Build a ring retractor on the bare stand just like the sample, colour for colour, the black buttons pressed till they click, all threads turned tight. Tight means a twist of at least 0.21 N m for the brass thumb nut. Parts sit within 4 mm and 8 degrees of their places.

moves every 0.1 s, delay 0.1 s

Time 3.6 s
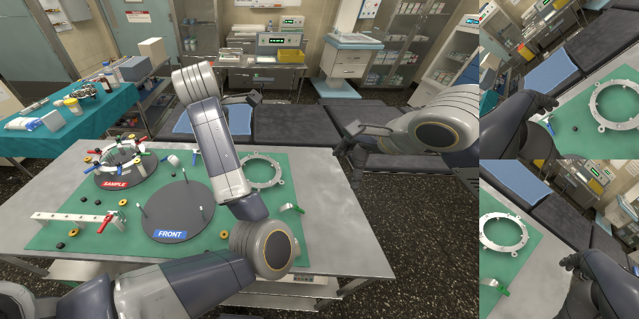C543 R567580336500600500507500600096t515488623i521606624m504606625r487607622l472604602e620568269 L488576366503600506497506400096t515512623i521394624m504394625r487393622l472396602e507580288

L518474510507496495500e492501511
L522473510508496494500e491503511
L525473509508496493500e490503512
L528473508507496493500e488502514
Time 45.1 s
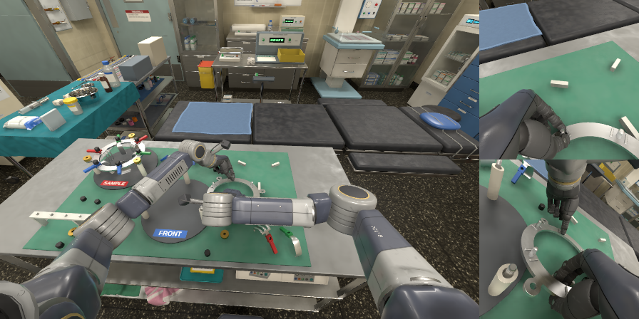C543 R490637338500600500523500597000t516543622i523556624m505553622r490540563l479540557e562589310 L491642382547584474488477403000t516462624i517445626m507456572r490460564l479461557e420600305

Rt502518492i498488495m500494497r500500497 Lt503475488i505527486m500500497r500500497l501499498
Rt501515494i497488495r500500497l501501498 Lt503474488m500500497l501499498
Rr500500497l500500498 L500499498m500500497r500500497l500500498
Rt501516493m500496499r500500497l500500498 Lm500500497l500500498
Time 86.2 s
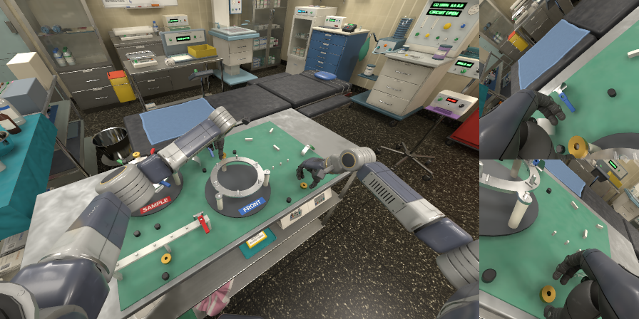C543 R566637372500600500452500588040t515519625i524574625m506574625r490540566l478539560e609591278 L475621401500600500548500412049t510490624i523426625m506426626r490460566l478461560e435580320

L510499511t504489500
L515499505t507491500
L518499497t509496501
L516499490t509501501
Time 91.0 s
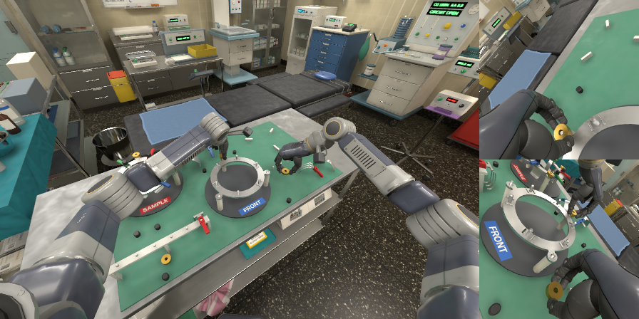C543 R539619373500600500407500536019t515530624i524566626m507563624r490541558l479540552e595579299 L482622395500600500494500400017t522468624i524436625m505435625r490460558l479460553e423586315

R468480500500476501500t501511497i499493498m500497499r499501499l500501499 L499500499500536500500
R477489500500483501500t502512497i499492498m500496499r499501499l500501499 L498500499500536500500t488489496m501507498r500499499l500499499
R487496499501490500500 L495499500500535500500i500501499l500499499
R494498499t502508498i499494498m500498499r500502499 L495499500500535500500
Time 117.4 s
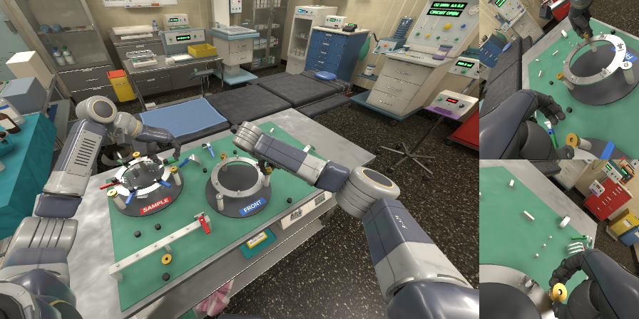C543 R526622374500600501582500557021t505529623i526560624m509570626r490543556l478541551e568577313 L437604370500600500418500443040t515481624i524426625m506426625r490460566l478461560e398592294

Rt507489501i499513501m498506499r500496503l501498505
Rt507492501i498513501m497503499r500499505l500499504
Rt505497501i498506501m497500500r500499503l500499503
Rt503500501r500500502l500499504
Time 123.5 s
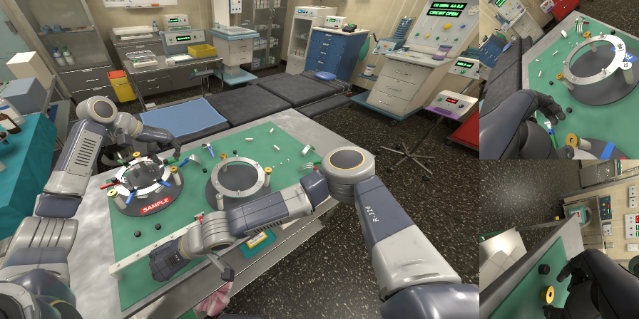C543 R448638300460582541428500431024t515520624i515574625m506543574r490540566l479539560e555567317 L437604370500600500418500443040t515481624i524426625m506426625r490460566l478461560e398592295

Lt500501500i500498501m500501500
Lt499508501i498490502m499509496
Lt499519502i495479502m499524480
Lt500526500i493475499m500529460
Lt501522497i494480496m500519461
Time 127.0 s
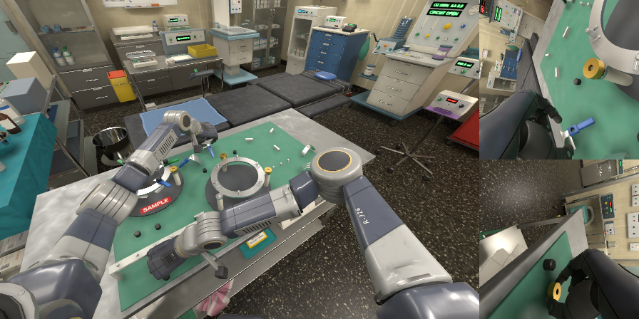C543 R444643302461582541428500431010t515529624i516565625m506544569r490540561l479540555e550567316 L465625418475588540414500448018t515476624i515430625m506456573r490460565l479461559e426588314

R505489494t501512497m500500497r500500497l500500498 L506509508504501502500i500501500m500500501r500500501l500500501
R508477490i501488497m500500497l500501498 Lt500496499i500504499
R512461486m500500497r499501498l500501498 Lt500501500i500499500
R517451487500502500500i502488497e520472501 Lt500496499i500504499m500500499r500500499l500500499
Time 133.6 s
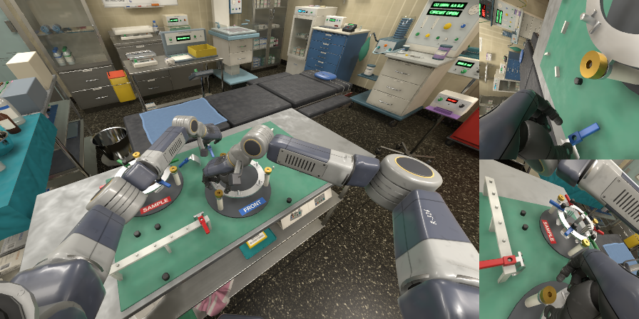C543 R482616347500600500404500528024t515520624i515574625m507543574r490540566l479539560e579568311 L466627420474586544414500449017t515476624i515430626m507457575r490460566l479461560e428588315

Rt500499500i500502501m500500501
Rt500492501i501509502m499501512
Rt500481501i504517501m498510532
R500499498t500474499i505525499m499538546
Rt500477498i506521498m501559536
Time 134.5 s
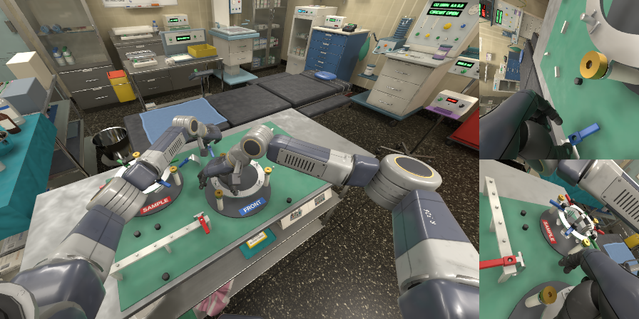C543 R482616346500600500404500528096t515488623i523604625m506604626r490540566l479539560e579568311 L466628420474586544414500449017t515476624i515430626m507457575r490460566l479461560e428588315

hold
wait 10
Rt500502501i500499500m500499500 L499498498
Rt500514501i500491500m500491500 L494492494499500499500
Rt500516501i500490500m500488500 L486485488497499498500
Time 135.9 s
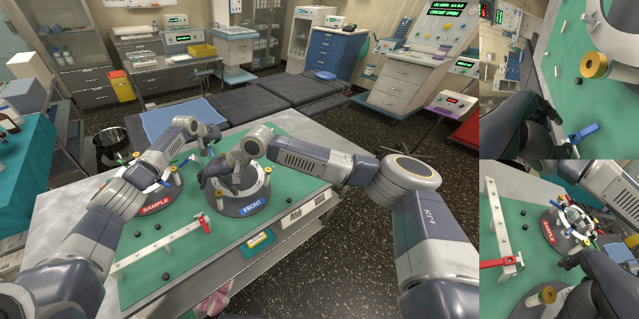C543 R482616346500600500404500528095t515491624i523599626m506603625r490540566l479539560e579568311 L465626420475587543414500449017t515476624i515430626m507457575r490460566l479461560e426588315

R500499499t500512501i500492499m500488500 L472481480495499497500
Ri500491499m500488500 L461480473493499496500
Rt500501498i500489500m500488500 L454481468491498495500
Rt500501498i500488500m500488500 L451481466490498494500e468497484
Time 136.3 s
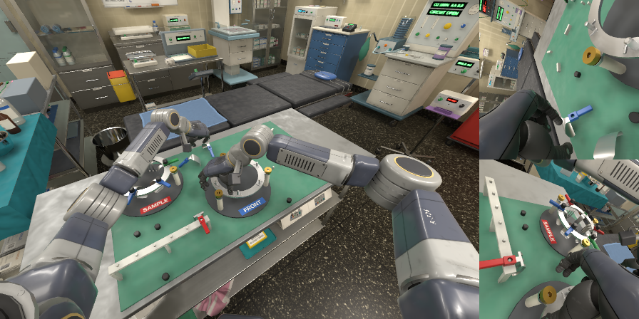C543 R482616347500600500404500528067t515504625i523585625m506586625r490540566l479539560e579568311 L450618409479592534415500447017t515476624i515430626m507457575r490460566l479461560e414589309

Rt500507499i500489500m500488500 L450482466490499494500e470495483
Rt500511500i500495500m500495500 L451483466490499494500e474495484
Rt500511500i500496500m500496500 L451483466490498494500e476494484
Rt500501500i500499500 L451482466490498494500
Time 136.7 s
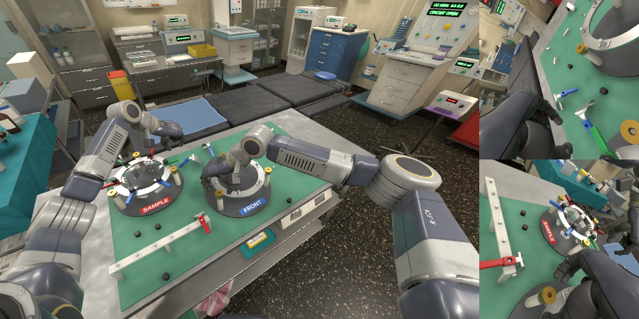C543 R482616347500600500404500528047t515514625i523576625m506577625r490540566l479539560e579568311 L429611395487597521416500445017t515476624i515430626m507457575r490460566l479461560e401587301

Rt500504499i500495499m500495499r500501498l500500499 L451482466491499494500
Rt500501500i501500500m501500500r500501500l500501500 L451484466491499494500
Rt500506500i500498500m500498500r500500499l500500499 L453485467491499495500
Rt500503500i500501500m500501500r500500501l500500501 L456488470491498495500
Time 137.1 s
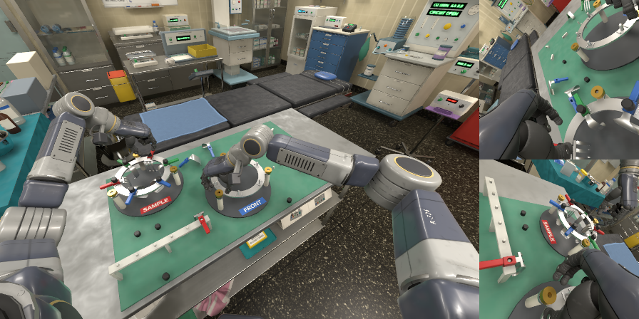C543 R482616347500600500404500528042t515517624i524573625m506574625r490540566l479539559e579568312 L408604380495600508417501444017t515476624i515430626m507457575r490460566l479461560e393584295

Rt500504500i500499500m500498500l500499500 L466494477493499496500
Rt500501500i500501500m500501500 L479499484495500497500
L491500491
Rt500499500 L498500496
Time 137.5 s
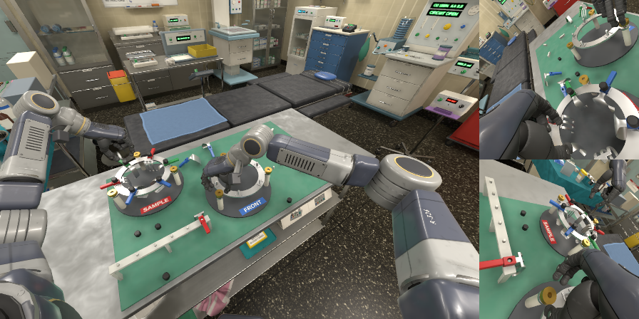C543 R482616347500600500404500528039t515520624i524574625m506574625r490540566l479539559e579568312 L397603373500600500418500443017t515476624i515430626m507457575r490460566l479461560e390581292

hold
R501500499
R498504499
R496508499
R497510500
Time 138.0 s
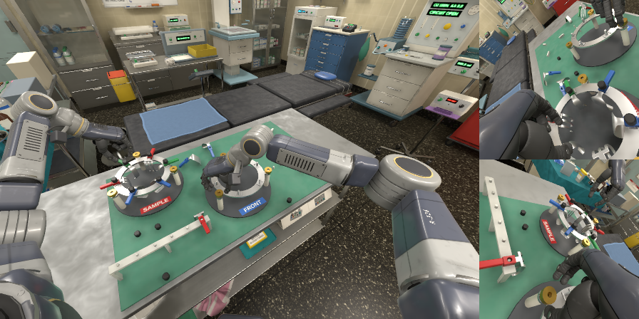C543 R481617347500600500404500528040t515519624i523574625m506574625r490540566l479539559e578569312 L397603373500600500418500443017t515476624i515430626m507457575r490460566l479461560e390581292

R497509499
R493505495
R487501491
R484500492t501503500
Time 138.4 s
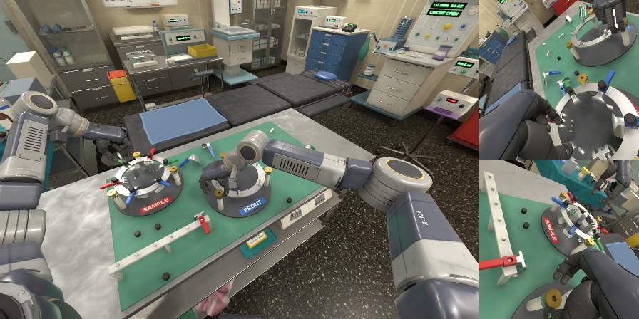C543 R478620346500600500404500528044t514515624i523574625m506574625r490540566l479539559e575570312 L397603373500600500418500443017t515476624i515430626m507457575r490460566l479461560e390581292

R482499497t502507500e485496505
R484499505t501511499
R488499511t498513499
R496499516t495512499
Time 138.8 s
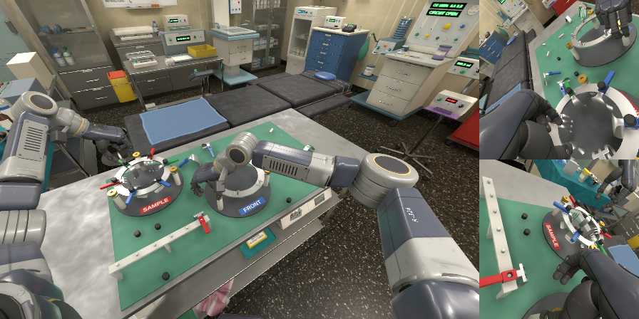C543 R472620346500600500404500528043t520516625i523574625m506574625r490540566l479539559e569569315 L397603373500600500418500443017t515476624i515430626m507457575r490460566l479461560e390581293

R505500517t494506499
R512499512t497500500
R516499506t499496500
R515499498t500495500
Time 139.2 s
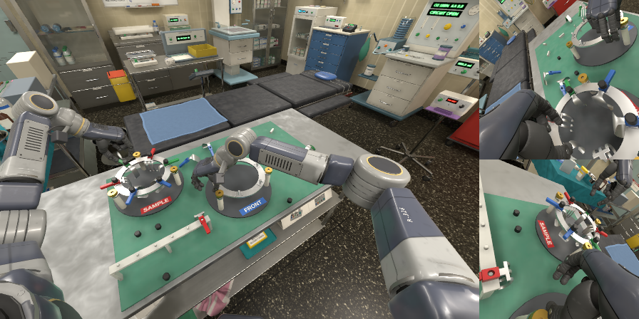C543 R474620352500600500404500528034t514525624i523574625m506574625r490540566l479539559e571570314 L397604373500600500418500443017t515476624i515430626m507457575r490460566l479461560e390581292

R514500491t501493501
R510499487t502494501
R505500483t504493501e508497498
R498500482t506495501
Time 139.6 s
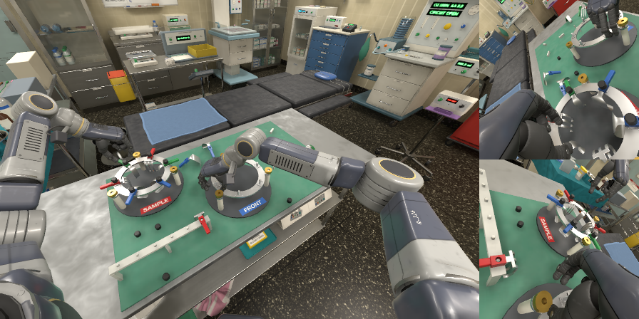C543 R479621349500600500404500528042t510518624i523574625m506574625r490540566l479539559e576570312 L397604372500600500418500443017t515476624i515430626m507457575r490460566l479461560e390581292

R491499484t507499501
R486499490t507502500
R483499496t506506500
R485499504t504509500
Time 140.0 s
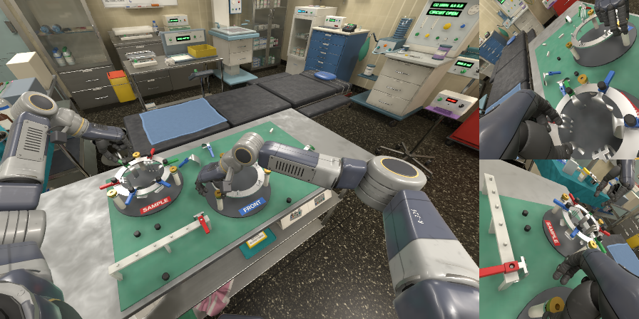C543 R475621345500600500404500528049t517511625i523574625m506574625r490540566l479539559e573570314 L397603373500600500418500443017t515476624i515430626m507457575r490460566l479461560e390581292

R488499511t500511499
R496499515t498510499
R504499517t496507499
R511500513t494503500
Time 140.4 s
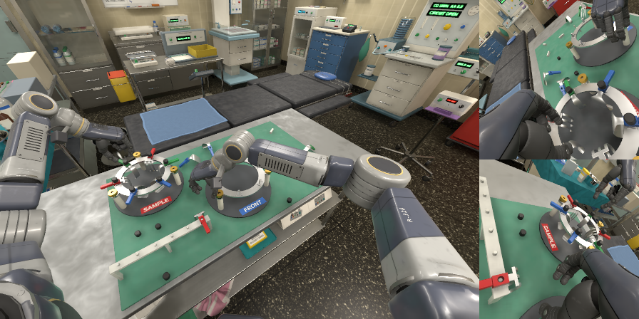C543 R472620350500600500404500528036t523523624i523574625m506574625r490540566l479539559e569570315 L397604373500600500418500443017t515476624i515430626m507457575r490460566l479461560e391581293

R515500507t493499500e508500498
R517500500t491495501e512499497
R517500494t493491501
R512501487t496488502
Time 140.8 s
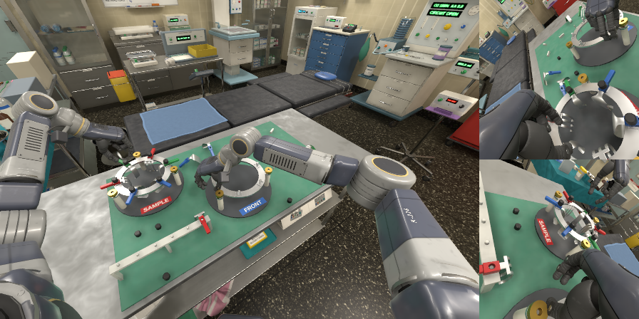C543 R477620352500600500404500528030t513529623i523574625m506574625r490540566l479539559e574570313 L397604373500600500418500443017t515476624i515430626m507457575r490460566l479461560e391581292

R506501483t500487502
R498500483t503490501
R491500485t506495501
R486500490t508499501
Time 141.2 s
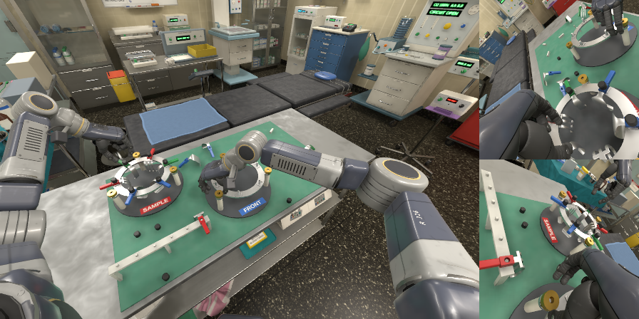C543 R478621347500600500404500528046t508514624i523574625m506574625r490540566l479539559e575570312 L397604373500600500418500443017t515476624i515430626m507457575r490460566l479461560e390581292

R484499495t509504501
R484499503t508510500
R487499510t504514499e485499504
R494499515t499516499e489498503
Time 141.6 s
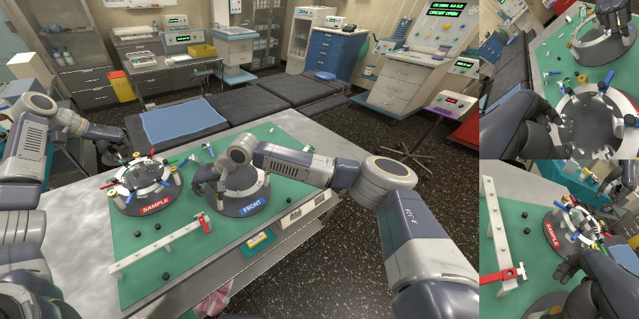C543 R472621346500600499404501528051t521509625i523574625m506574625r490540566l479539559e570570315 L397603373500600500418500443017t515476624i515430626m507457575r490460566l479461560e390581293

R503499518t497513499
R511500515t495507499
R516500508t493501500
R518500500t492497500
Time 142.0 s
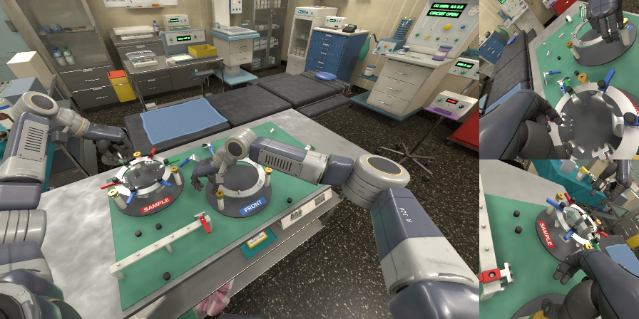C543 R474621352500600500404500528030t520529623i523574625m506574625r490540566l479539559e571570314 L397604373500600500418500443017t515476624i515430626m507457575r490460566l479461560e391581292

R516500493t492493501
R511501487t495489502
R506501483t498487502
R499501482t502488502e504498499
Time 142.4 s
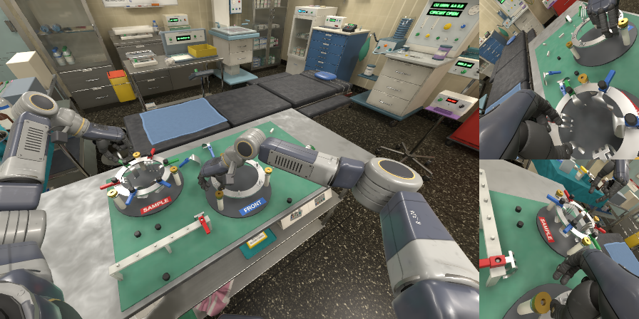C543 R479621350500600501404500528034t508526623i523574625m506574625r490540566l479539559e576571312 L397604373500600500418500443017t515476624i515430626m507457575r490460566l479461560e390581292

R492500483t505492501e496497502
R486499489t507498501e490498504 Le499496500
R483499495t509503501e484499505
R483499503t510509501e485500504
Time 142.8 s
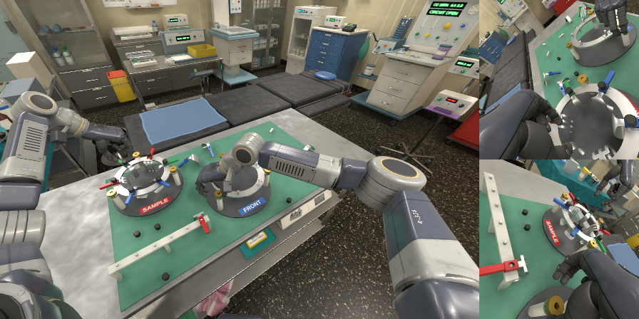C543 R474621345501600500404501528054t511505624i523574625m506574625r490540566l479539559e573570313 L397603373500600500418500443017t515476624i515430626m507457575r490460566l479461560e389581292

R486499510t507515500e484501504
R494499515t502519499e490502502
R502500517t498516499e495502501
R510500515t495511499
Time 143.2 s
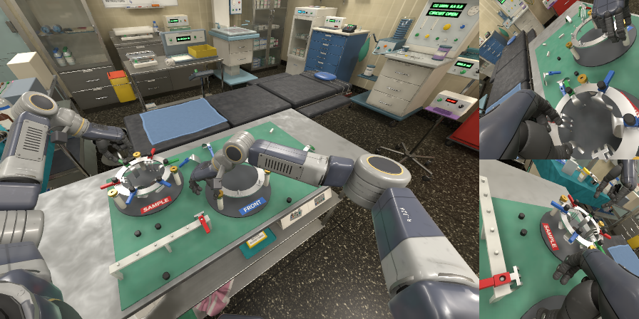C543 R472621350500600500404500529037t525523624i523574625m506574625r490540566l479539559e569570315 L397604373500600500418500443017t515476624i515430626m507457575r490460566l479461560e390581292

R516499509t494504500
R518499501t492498500
R517500493t491493501
R512501487t492488502
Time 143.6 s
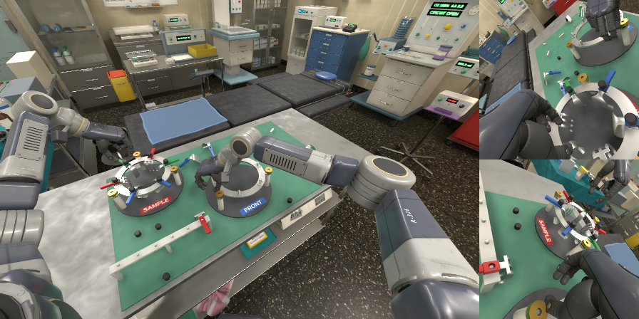C543 R477621352500600500404500528026t517534622i523574625m506574625r490540566l479539559e574571313 L397603373500600500418500443017t515476624i515430626m507457575r490460566l479461560e390581292

R507501484t496484502
R503501487t500483502
R501501491t503486502
Rt506492501
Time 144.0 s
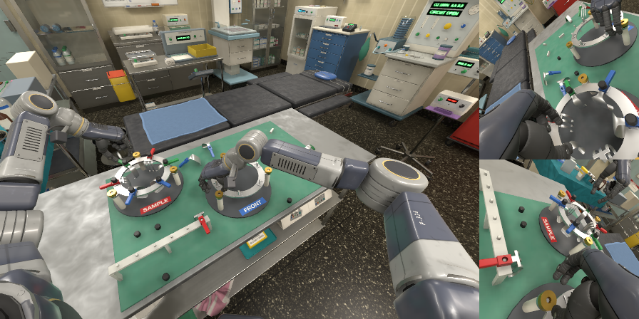C543 R479621348500600500404500528041t506518623i523574625m506574625r490540566l479539559e576571312 L397603372500600500418500443017t515476624i515430626m507457575r490460566l479461560e389581291

Rt508497501
Rt507502501
Rt504505500
Rt503507500
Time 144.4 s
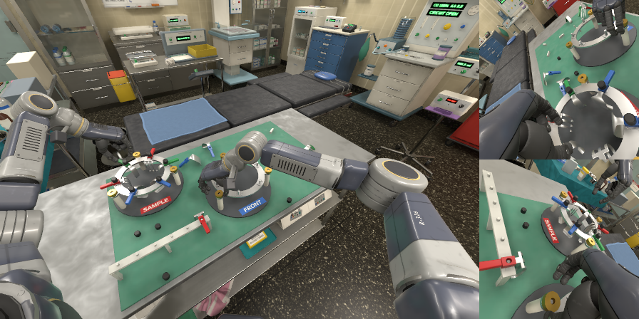C543 R479621348500600500404500528046t514513625i523574625m506574625r490540566l479539559e576571312 L397603373500600500418500443017t515476624i515430626m507457575r490460566l479461560e390581292

R501499500t502507500 L501499499
Rt502508500 L501499499
hold
Rt501508499
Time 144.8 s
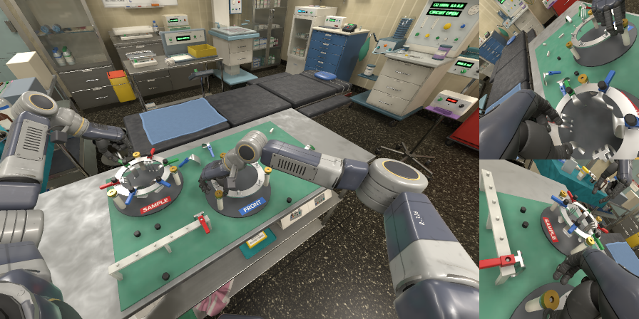C543 R479621348500600500404500528043t515516625i523574625m506574625r490540566l479539559e576571312 L397603373500600500418500443017t515476624i515430626m507457575r490460566l479461560e389581292

Rt501509499
R497499496
R493499491t501510499
R488499490e492497503
R483499493t504512498e488497504
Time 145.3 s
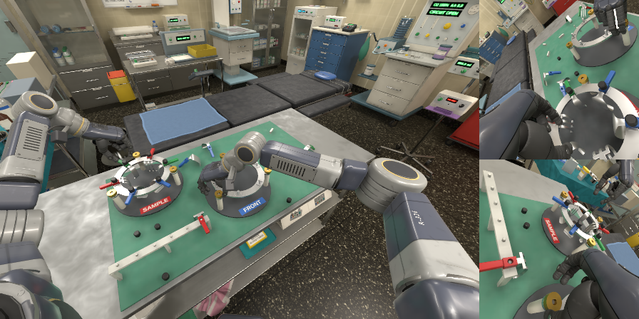C543 R477621346501600500404501528046t514513625i523574625m506574625r490540566l479539559e574570313 L397603373500600500418500443017t515476624i515430626m507457575r490460566l479461560e389581292

R482499500t503515498e486499504
R485500509t499516498e485500504
R492499515t496511498
R500499516t497500500
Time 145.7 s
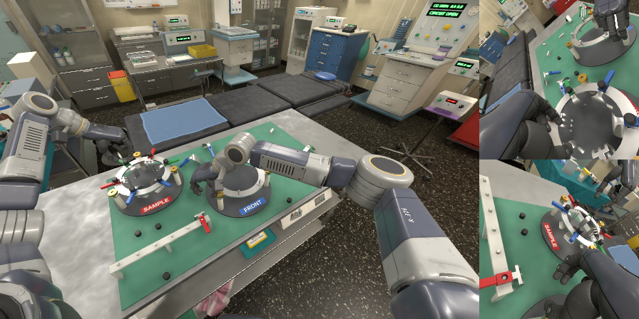C543 R471621349500600500404500528031t517528623i523574625m506574625r490540566l479539559e570570314 L397604373500600500418500443017t515476624i515430626m507457575r490460566l479461560e390581292

R508499513t498493501
R514499509t499491501
R517499503t499494501
R519499497
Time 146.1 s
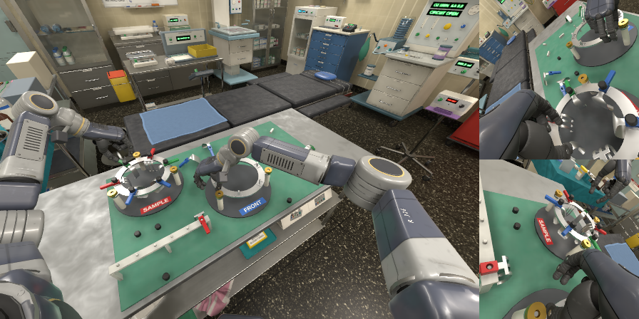C543 R476621353500600500404500528037t515522624i523574625m506574625r490540566l479539559e571571314 L397603373500600500418500443017t515476624i515430626m507457575r490460566l479461560e390581292

R517500490t500497501
R513499482t501498500e516499495
R508499482t501499500e513496496
R504499490
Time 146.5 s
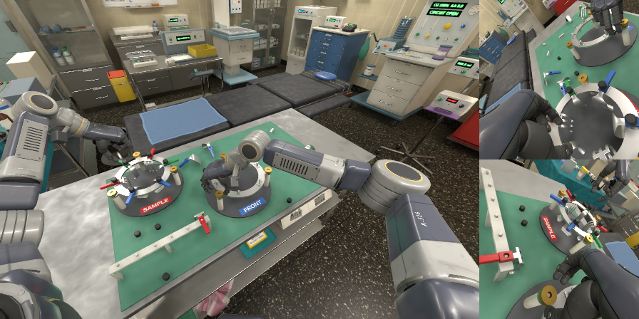C543 R481621347500600500404500528040t515519624i523574625m506574625r490540566l479539559e578571311 L397604373500600500418500443017t515476624i515430626m507457575r490460566l479461560e390581292

R501500497
hold
hold
R502499499500486500500
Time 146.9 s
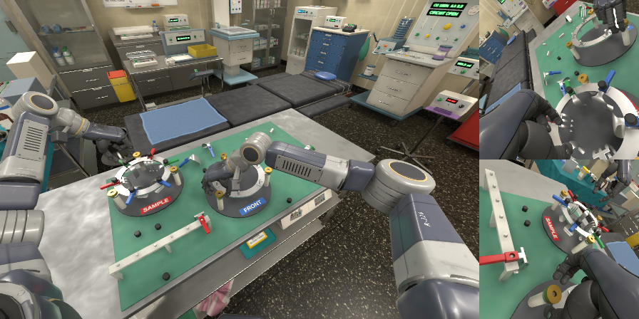C543 R481621347500600500404500528040t515519624i523574625m506574625r490540566l479539559e579571311 L397604373500600500418500443017t515476624i515430626m507457575r490460566l479461560e390581292

R503500498500472500500
R502501498500467501500 L501499499
R501501498500466500500t500504500i500497500m500496500
R501500498500466500500t500505500i500496500m500495500e473499507
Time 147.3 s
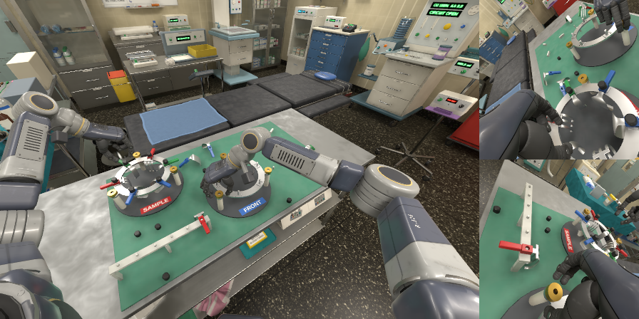C543 R482622347500600500401500483039t515520624i523573625m506573625r490540566l479539559e572575313 L397604373500600500418500443017t515476624i515430626m507457575r490460566l479461560e390581292

R502500498500469500500t500505500i500496500m500495500
R502499499501481500500t500504500i500496500m500495500
Rt500504500i500496500m500495500
Rt500504500i500496500m500495500
